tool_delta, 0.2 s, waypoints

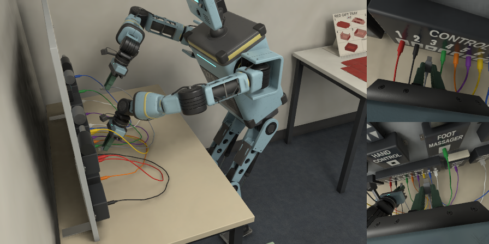R -362 723 1474, -54 81 -21, -34 1 94, 16. L -363 920 1282, -54 82 -20, -35 0 94, 16. Base. Camera 1007, -1 53 85, 100 3 0

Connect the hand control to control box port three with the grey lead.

R504500507501500499485 L507499509500501500484 B500500500
